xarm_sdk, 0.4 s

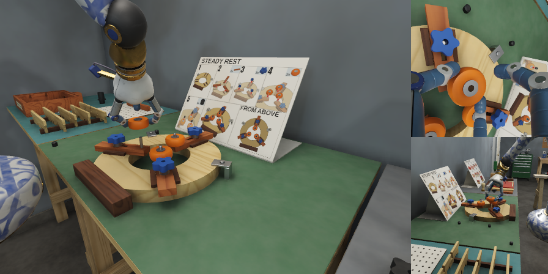R 461 -18 127, 28 53 -80, 95 -5 30, 53, tips 0 -37 146, 26 15 145, -30 19 147. Base. Camera 191 -551 279, 65 67 -35, 71 -70 -1
arm.set_servo_cartesian([460.9, -17.9, 126.8, 159.1, -31.6, 98.1])
arm.set_gripper_position(315)
arm.move_thumb(0.0, -37.1, 146.5)
arm.move_index(26.0, 14.9, 145.3)
arm.move_middle(-30.5, 19.1, 146.5)
base.move(0.0, 0.0, 0.0)

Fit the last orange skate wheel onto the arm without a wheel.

arm.set_servo_cartesian([453.7, -25.1, 112.8, 159.2, -32.1, 100.2])
arm.move_thumb(0.0, -35.5, 146.4)
arm.move_index(28.5, 16.5, 146.3)
arm.move_middle(-30.0, 16.1, 146.3)
base.move(0.1, 0.0, 0.0)
